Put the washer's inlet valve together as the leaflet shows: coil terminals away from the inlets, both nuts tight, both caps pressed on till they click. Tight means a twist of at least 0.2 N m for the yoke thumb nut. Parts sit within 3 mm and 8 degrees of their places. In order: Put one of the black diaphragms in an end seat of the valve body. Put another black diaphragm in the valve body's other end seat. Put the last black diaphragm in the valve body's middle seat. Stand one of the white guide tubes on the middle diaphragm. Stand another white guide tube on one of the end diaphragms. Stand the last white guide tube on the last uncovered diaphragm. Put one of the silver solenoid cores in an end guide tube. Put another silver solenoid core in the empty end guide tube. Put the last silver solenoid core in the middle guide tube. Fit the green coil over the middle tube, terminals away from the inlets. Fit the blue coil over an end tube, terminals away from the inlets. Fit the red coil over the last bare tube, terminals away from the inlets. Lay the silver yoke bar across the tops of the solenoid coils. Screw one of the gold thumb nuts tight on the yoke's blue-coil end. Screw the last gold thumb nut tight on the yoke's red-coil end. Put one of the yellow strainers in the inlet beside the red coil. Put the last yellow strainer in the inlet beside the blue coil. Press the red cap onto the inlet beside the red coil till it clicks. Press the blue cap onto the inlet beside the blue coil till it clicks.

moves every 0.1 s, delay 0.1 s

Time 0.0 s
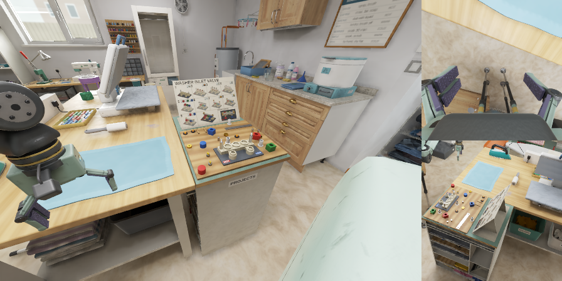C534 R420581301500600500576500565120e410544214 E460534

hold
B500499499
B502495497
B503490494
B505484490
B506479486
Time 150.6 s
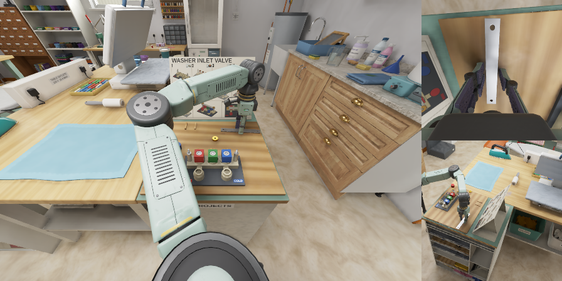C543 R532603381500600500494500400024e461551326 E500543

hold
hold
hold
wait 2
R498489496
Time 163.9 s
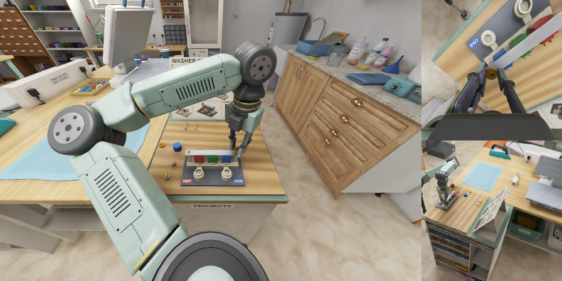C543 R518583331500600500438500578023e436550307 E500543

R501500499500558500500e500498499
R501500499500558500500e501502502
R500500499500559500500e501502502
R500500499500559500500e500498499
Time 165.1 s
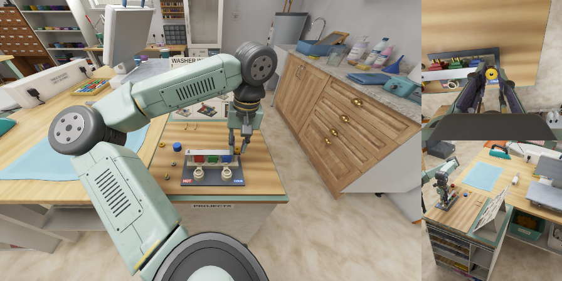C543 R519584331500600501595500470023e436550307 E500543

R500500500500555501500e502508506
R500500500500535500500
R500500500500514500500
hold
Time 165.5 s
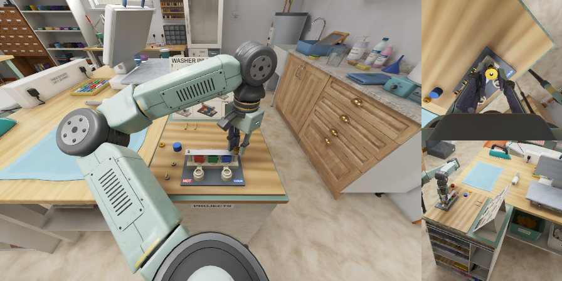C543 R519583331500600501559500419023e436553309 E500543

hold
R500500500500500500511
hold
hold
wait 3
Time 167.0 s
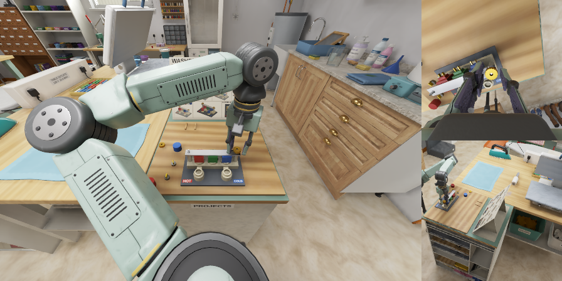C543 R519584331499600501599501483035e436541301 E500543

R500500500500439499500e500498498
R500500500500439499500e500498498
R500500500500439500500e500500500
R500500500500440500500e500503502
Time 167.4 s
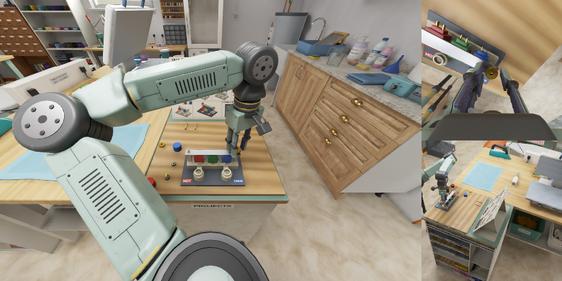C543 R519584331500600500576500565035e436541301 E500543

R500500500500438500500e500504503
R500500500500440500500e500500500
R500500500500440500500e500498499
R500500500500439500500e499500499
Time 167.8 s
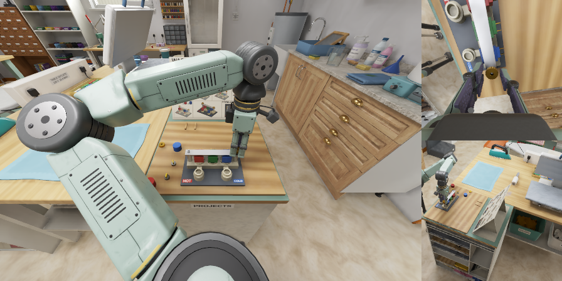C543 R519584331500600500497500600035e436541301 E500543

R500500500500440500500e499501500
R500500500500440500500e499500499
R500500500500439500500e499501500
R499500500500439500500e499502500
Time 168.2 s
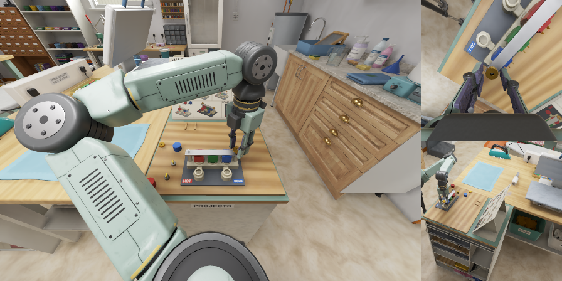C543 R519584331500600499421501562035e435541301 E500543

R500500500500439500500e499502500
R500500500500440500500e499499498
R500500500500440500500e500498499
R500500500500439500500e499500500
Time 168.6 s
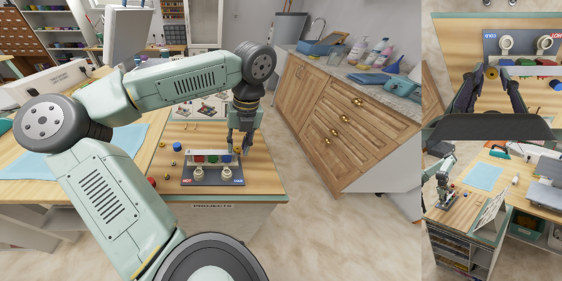C543 R518584331501600500406501467035e435541300 E500543

R500500500500439500500e500503502
R500500500500440500500e500498498
R500500500500444500465e500497498
R500500499500465500500e500499499
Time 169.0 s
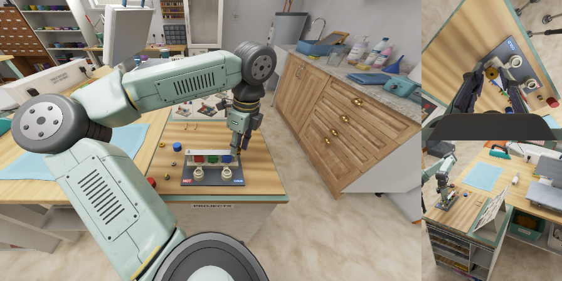C543 R518584331501600500452501412034e435540300 E500543

R500500500500486500500
hold
R500500500500500500500
hold
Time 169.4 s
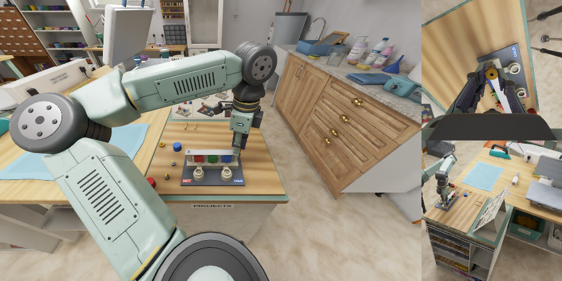C543 R519584331501600501464501407024e435540300 E500543

R500500500500504500500
R500500500500525500500
R500500500500547500500
R500500500500559500500
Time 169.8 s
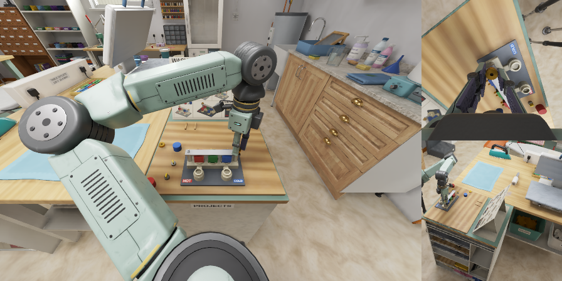C543 R519584331501600500435501424023e435545304 E500543

R500500500500560500500e502515511
R500500500500560500500e501503503
R500500500500560500500e500499500
R500500500500561500500e501497499
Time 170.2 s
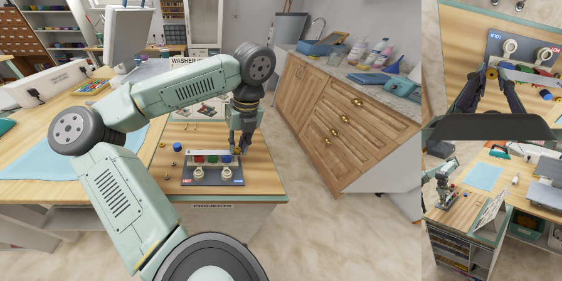C543 R518584331501600500400501502023e435550307 E500543

R500500500500560500500e501500501
R500500500500561500500e501501501
R500500500500560500500e501500501
R500500500500561500500e501499500
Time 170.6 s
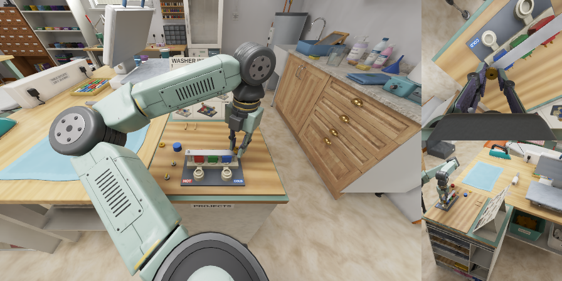C543 R518584331500600499438501578023e436550307 E500543

R500500500500561500500e501497499
R501500500500561500500e501500501
R501500499500559500500e501502502
R500500499500560500500e501499500
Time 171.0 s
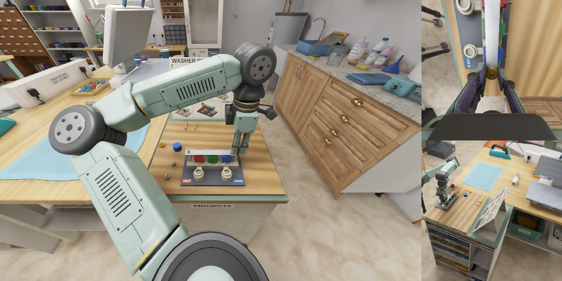C543 R518584331500600500531501595023e436550307 E500543

R500500499500561500500e500499499
R500500499500561500500e500498499
R500500499500561500500e501502502
R500500499500561500500e500502501
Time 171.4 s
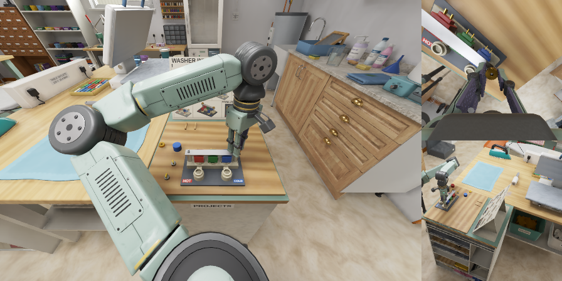C543 R518584331499600500593500536023e436550307 E500543

R500500499500561500500e499498498
R500500499500560500500e499499499
R500500499500560500500e499501500
R500500499500561500500e500503501
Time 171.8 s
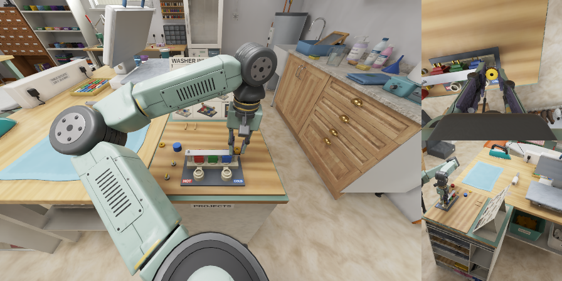C543 R518584331500600501592500461023e436550307 E500543

R500500499500557500500e501511506
R500500499500537500500
hold
R500500499500502500500
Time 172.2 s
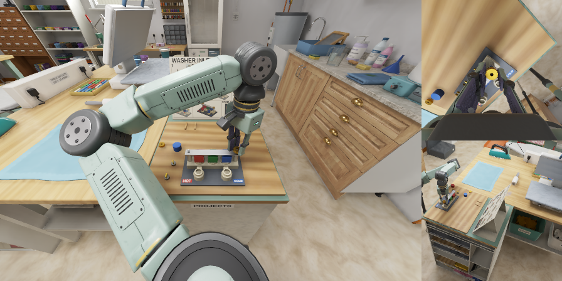C543 R519584331500600501559500419023e436553309 E500543

hold
R500500499500500500511
hold
hold
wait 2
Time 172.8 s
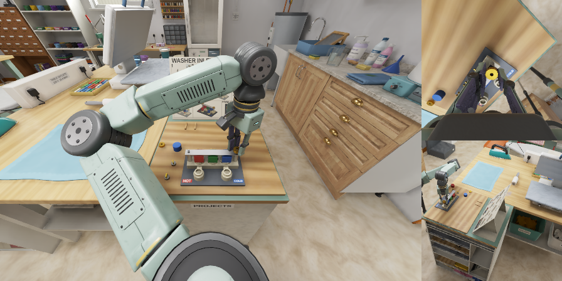C543 R519584331500600501558500419027e436553309 E500543

hold
R499500501500496500500
R500500501500475500500
R500500500500453500500
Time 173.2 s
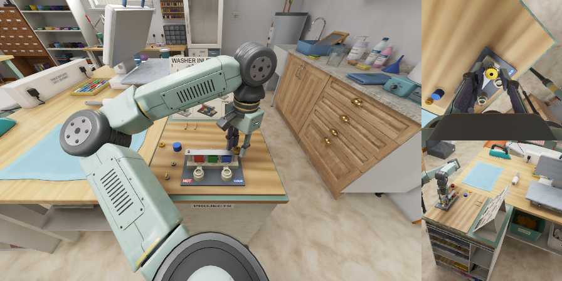C543 R519584331500600501576501435035e436551308 E500543

R500499500500442500500e497466477
R500500500500440500500e499473481
R500500500500439500500e500483488
R500500500500441499500e499496496
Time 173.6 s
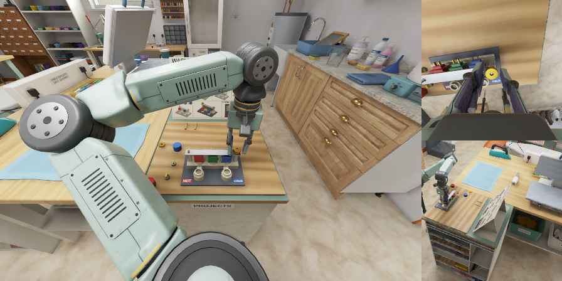C543 R519584331499600500600501506035e436541301 E500543

R500499500500440499500e499501500
R500500500500440500500e500504503
R500500500500440500500e500504503
R500500500500439500500e500499499
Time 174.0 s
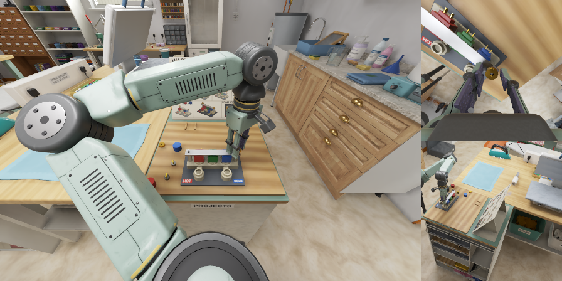C543 R519584331500600500559500581035e435541301 E500543

R500500500500440500500e500497498
R500500500500439500500e500499499
R500500500500440500500e499503501
R500500500500440500500e499501500
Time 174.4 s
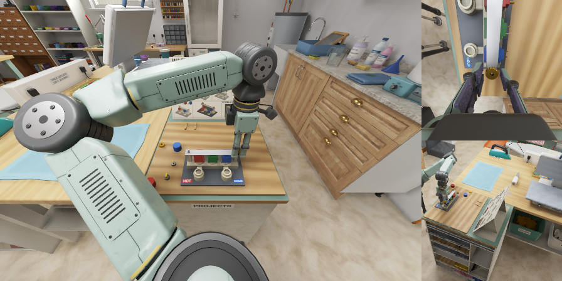C543 R519584331500600499476501597035e435541301 E500543

R500500500500439500500e499500500
R500500500500439500500e499500500
R499500500500439500500e499499498
R500500500500439500500e500499498
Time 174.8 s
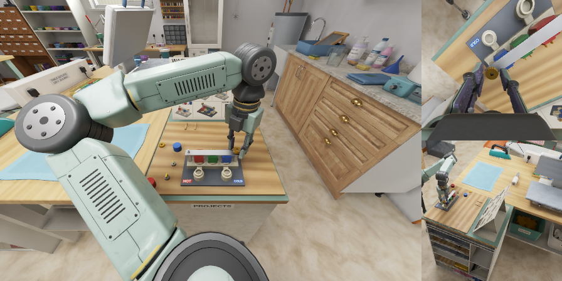C543 R518584331500600500410501543035e435541300 E500543

R500500499500439500500e500501500
R500500500500439500500e500503502
R500500500500439500500e500502502
R500500500500439500500e500498498
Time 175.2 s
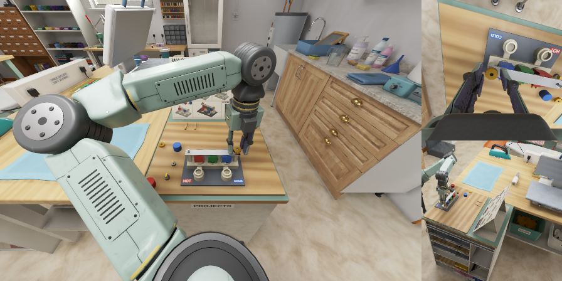C543 R518584331501600500410501457035e435541301 E500543

R500500500500440500500e500497497
R500500500500445500465e500496497
R500500500500464500500
R500500500500486500500
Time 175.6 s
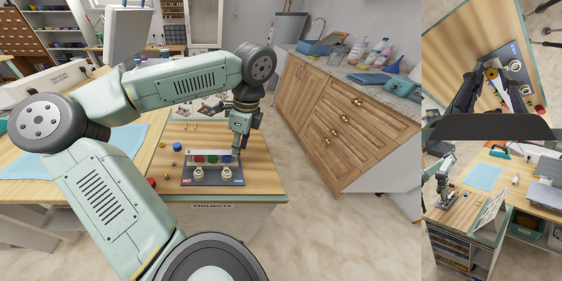C543 R518584331500600500462501407030e435539299 E500543

hold
hold
hold
R500500500500505500500e499506504
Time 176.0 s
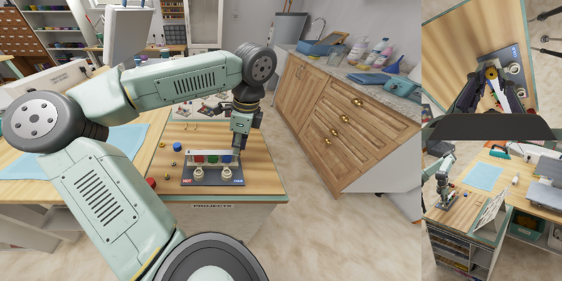C543 R518584331500600500464500407023e435539299 E500543

R500500500500525500500e499518513
R500500500500547500500
R500500500500557500500
R500500500500560500500e502518513
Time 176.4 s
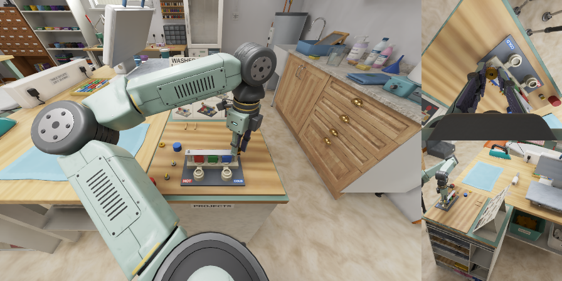C543 R518584331500600500420500440023e435549306 E500543

R500500500500561500500e501504503
R501500500500559500500e500500500
R501500500500560500500e501498499
R501500500500561500500e501501502
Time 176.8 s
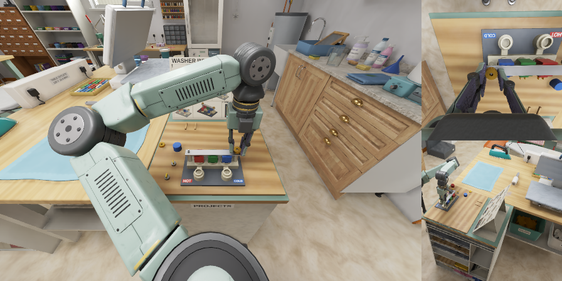C543 R518584331500600500403500523023e435550306 E500543

R500500499500561500500e502501502
R500500499500560500500e501497499
R501500499500560500500e501499500
R501500499500561500500e502499501
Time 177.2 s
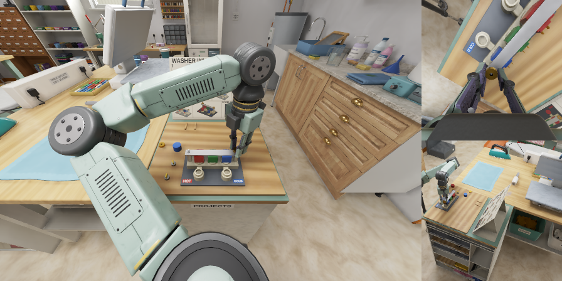C543 R518584331500600500457500590023e435550307 E500543

R500500499500560501500e501500501
R500500499500560501500e500499500
R500500499500560500500e500497498
R500500499500561500500e500500500
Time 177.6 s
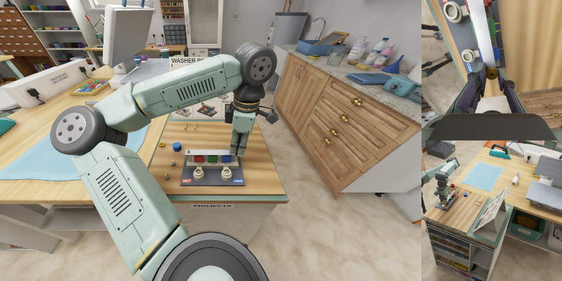C543 R518584331500600500541500591023e436550307 E500543

R500500499500561500500e500501501
R500500499500560500500e500500500
R499500499500559500500e500498498
R499500499500560500500e500498498
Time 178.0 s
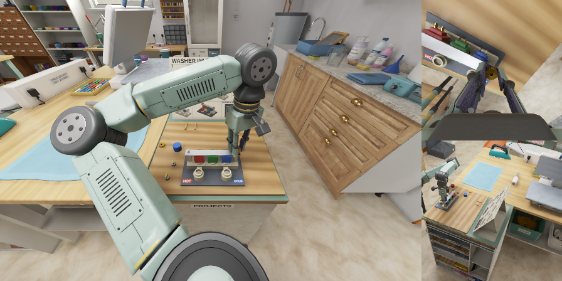C543 R519584331500600500597500526023e436550307 E500543

R499500499500561500500e500502501
R499500499500560500500e501503502
R499500500500560501500e500500500
R499500500500556501500e501506504
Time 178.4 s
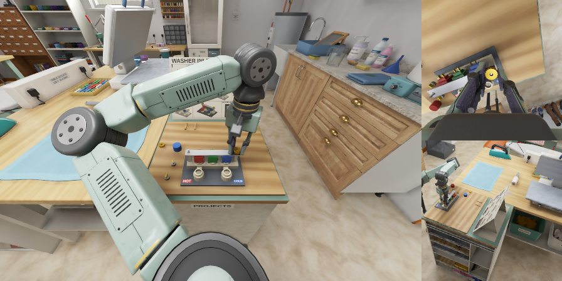C543 R519584331500600500581500441023e436551307 E500543

R499500500500535500500
R499500500500513500500
hold
hold
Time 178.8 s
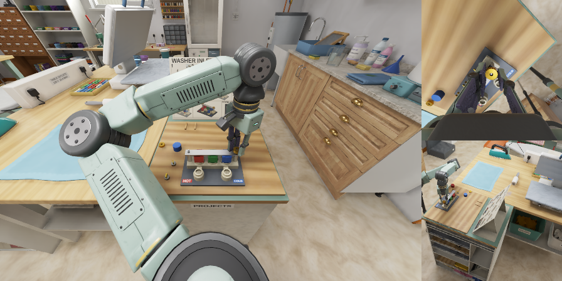C543 R519584331501600500558500419023e436553309 E500543

R499500500500500500511
hold
hold
hold
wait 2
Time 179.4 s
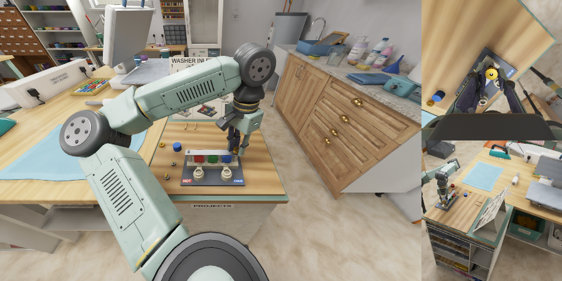C543 R518584331500600500558500419029e436553309 E500543

hold
hold
R501500500500495500500
R501500500500475500500e499483490
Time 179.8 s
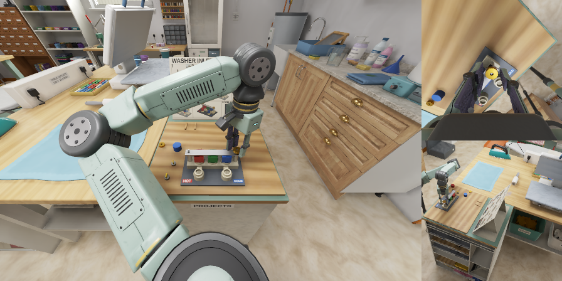C543 R519584331500600500563500423034e436553309 E500543

R500500500500454500500
R499500500500442500500
R500500500500440500500e500478485
R500500500500439500500e501491494
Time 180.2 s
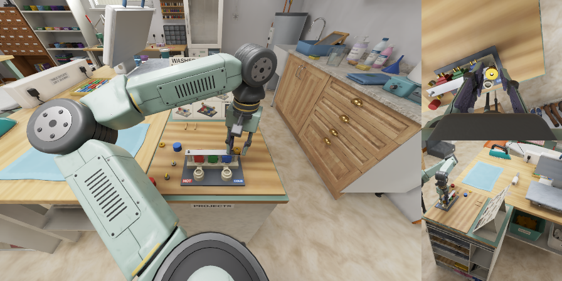C543 R518584331500600500599501485034e435542301 E500543

R500500500500441500500e500497498
R500500500500439500500e500498499
R500499500500439500500e500499500
R500500500500439500500e500503502
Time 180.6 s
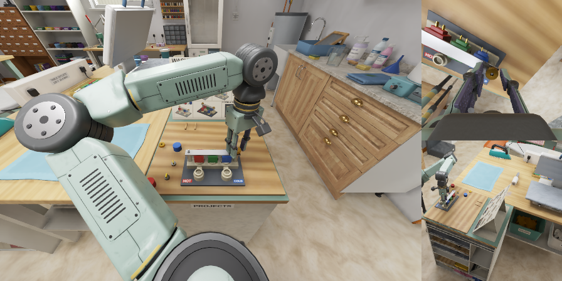C543 R518584331499600500575501566034e435541301 E500543

R500500500500440500500e500501500
R500500500500440500500e500500500
R500500500500439500500e499500500
R500500500500440500500e499499499
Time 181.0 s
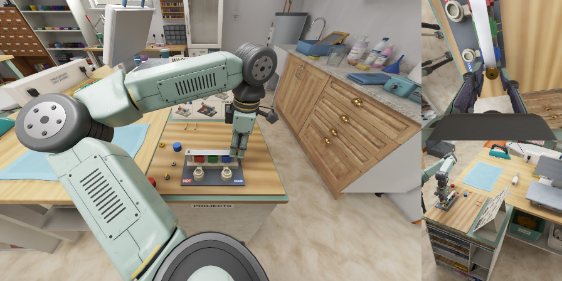C543 R518584331500600499498501600034e435541301 E500543

R500500500500439500500e499500498
R500500500500440500500e499502500
R500500500500440500500e499504502
R500500500500440500500e500498498
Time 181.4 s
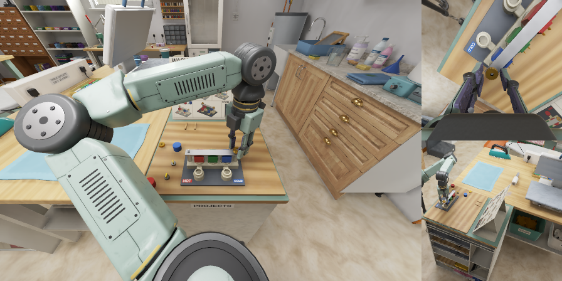C543 R518584331500600499421501562034e435542301 E500543

R500500500500439500500e500497497
R500500500500440500500e500499499
R500500500500441500500e499503502
R500500500500439500500e500504503
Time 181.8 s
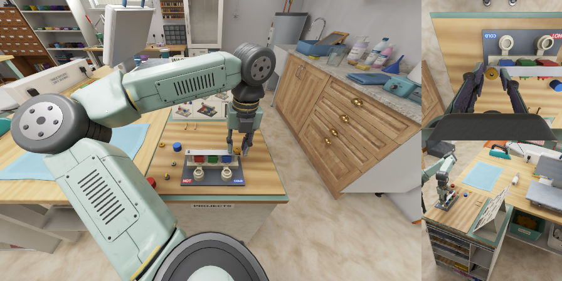C543 R518584331501600500402501479034e435541300 E500543

R500500500500439500500e500499499
R500500500500440500500e500497498
R500500500500443500466e500500500
R500500500500464500500e500502501
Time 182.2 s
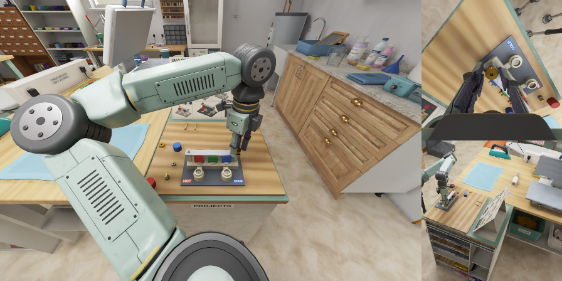C543 R518584331501600501452501412033e435541300 E500543

hold
hold
R500500500500500500500
hold
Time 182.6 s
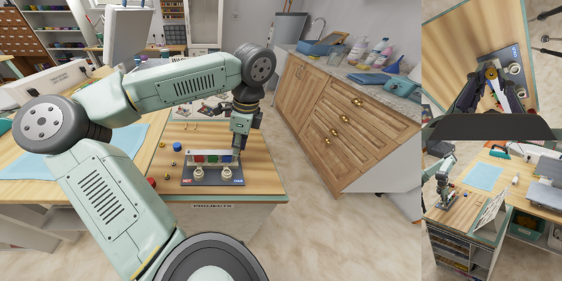C543 R518584331501600500464501407024e435541300 E500543

R500500500500504500500
R500500500500525500500
R500500500500547500500
R500500500500558500500e502522516
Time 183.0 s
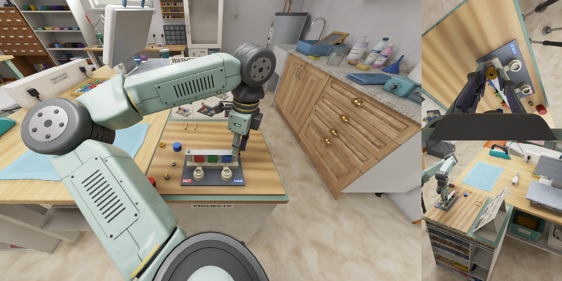C543 R518584331501600500435501424023e435546304 E500543

R500500500500560500500e503514511
R500500500500560500500e501505504
R500500500500560500500e501500501
R500500500500561500500e502498500
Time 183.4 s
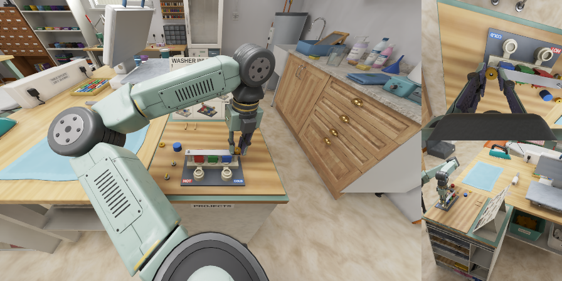C543 R518584331501600500400501501023e435550306 E500543

R500500499500562500500e501497499
R500500499500562500500e502501502
R500500499500560500500e502501502
R500500499500560501500e501498500
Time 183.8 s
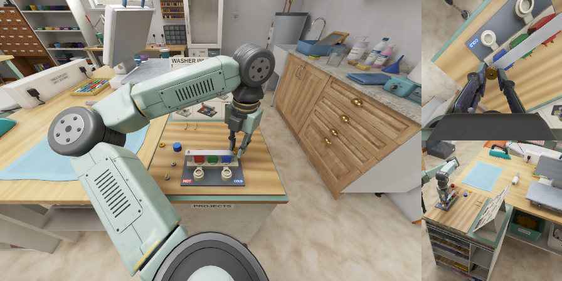C543 R518584331500600499446501584023e435550307 E500543

R500500499500561501500e501498500
R500500499500562500500e501498499
R500500499500560500500e500501501
R500500499500561500500e500501501
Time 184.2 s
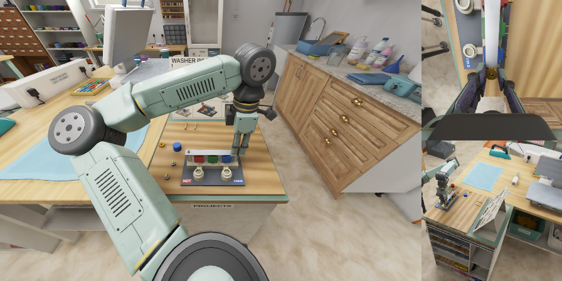C543 R518584331500600500521500598023e436550307 E500543

R500500499500560500500e500498499
R499500499500560500500e500499499
R499500499500560500500e499500499
R499500499500560500500e500501500
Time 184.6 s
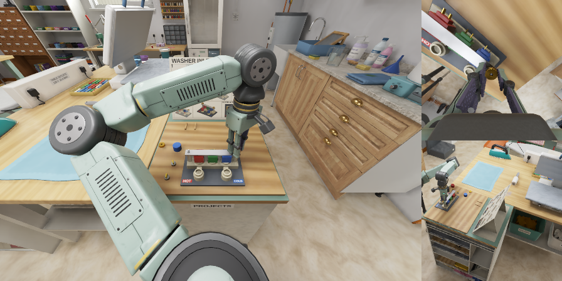C543 R519585331500600500589500546023e436550307 E500543

R499500499500561500500e499500499
R499500499500561500500e499498498
R499500500500561500500e498501499
R499500500500561500500e499505502
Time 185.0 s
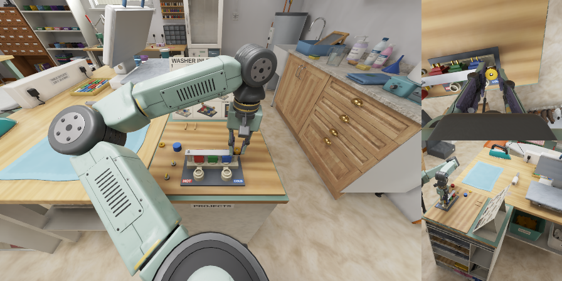C543 R519585331500600500592500461023e436550307 E500543

R499500500500556500500
R499500500500536500500e501514508
hold
hold
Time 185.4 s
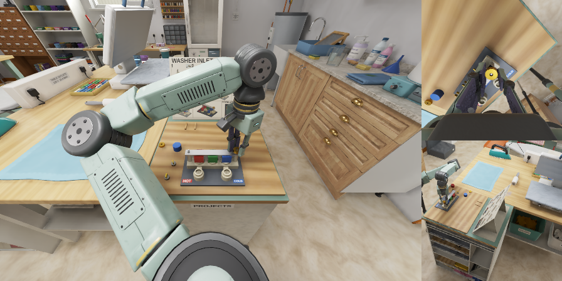C543 R519584331500600500558500419023e436554309 E500543

hold
R499500500500500500511
hold
hold
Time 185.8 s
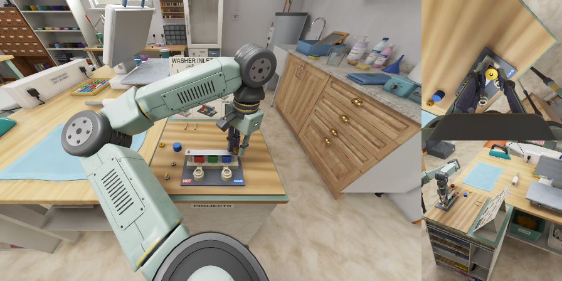C543 R518584331500600500558500419030e436554309 E500543

hold
R501500500500486500500
R500500500500463500500
R500500500500446500500e497469479
